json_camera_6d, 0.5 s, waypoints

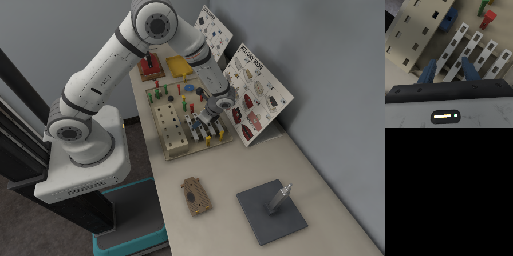R 28 -27 937, -41 39 82, 54 -62 56, 53. Base. Camera 811, -4 -62 -78
{"arm": {"position": [0.028, -0.027, 0.937], "rotation": [-0.733, -0.679, -0.049, 0.540, -0.624, 0.565], "gripper": 0.053}, "base": [0.000, 0.000, 0.000]}

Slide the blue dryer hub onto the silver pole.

{"arm": {"position": [-0.002, -0.059, 0.945], "rotation": [-0.121, -0.858, 0.500, 0.927, 0.082, 0.365], "gripper": 0.074}, "base": [0.000, 0.000, 0.000]}
